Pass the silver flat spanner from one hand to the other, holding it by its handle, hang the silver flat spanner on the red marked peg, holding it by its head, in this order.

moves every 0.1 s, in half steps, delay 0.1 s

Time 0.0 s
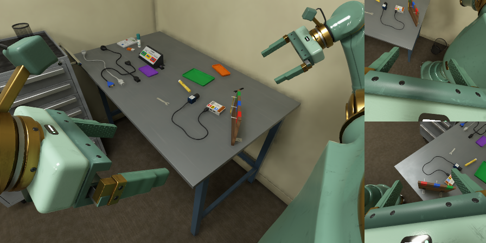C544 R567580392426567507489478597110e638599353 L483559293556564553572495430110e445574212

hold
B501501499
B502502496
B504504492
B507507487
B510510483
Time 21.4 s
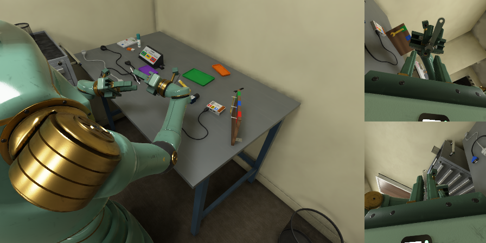C544 R452611433416485552523578559009e484618334 L451618424597480489477422442038e339626387

L516484502501498498500
L522480502501496498500
L527482501501496498500
L523488498
L515492498501498498500
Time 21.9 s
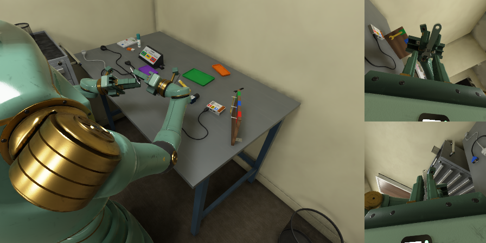C544 R452611433416485552523578559009e484618334 L457614425597479491478422441033e342627388

hold
hold
L500500500
L500500500500500500467
hold
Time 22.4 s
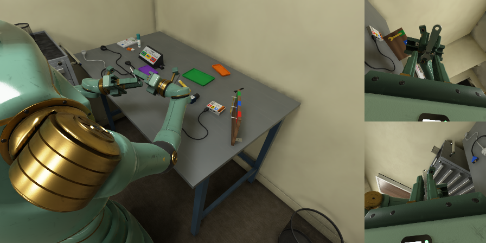C544 R452611433416485552523578559009e484618334 L458614425597478492478423441032e343628388

hold
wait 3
R501498498500500500513
hold
hold
hold
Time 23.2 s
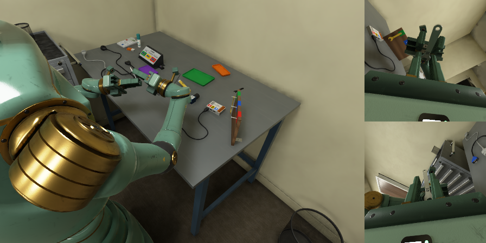C544 R452611433416485552523578559022e484618334 L458614425597478492478423441019e343628389

R508496500500500500518 L501504496501500502500
R523490500 L500514492505502503500
R539480502499500496500 L510522486511504505500
R548470506497500489500 L527526482518504511500
R547466510494500482500 L545528479523506514500
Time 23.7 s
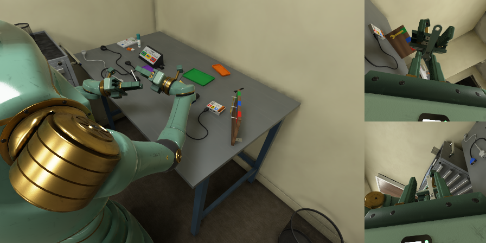C544 R458608433416487552524578558040e487617334 L459617423598482489479425437019e344628389

R534470511493500473500 L552530476528506518500
R524474512490502466500 L556530475530508518500
R519470513489502464500 L563530473532508519500
R519470513489500464500 L567532474532508519500
R517468515491500464500 L571532473532506519500e556492556
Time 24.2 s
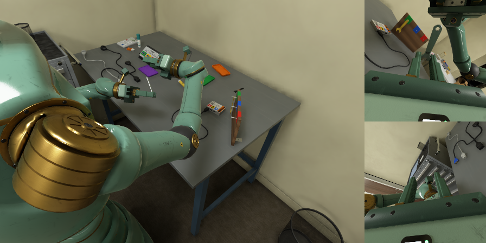C544 R466601437416514553545573552040e499607338 L475625416598500481485441421019e350627402

R516464517491500464500 L575534472530506520500e568496547
R514460518491500464500 L580534471530508520500e580500535
R511456520490500466500 L581534474532508521500
R509452521491500471500 L586534473532508519500
R507452520493502480500 L586534473532506519500
